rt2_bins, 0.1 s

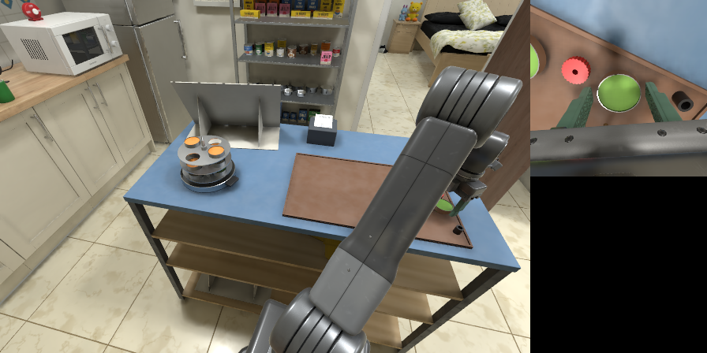R 612 -299 33, 0 0 -100, -78 -63 0, 66. Base. Camera -89 30 616, 70 28 -66, 37 -93 0

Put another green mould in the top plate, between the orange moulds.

0 128 128 128 128 128 128 101 128 128 128
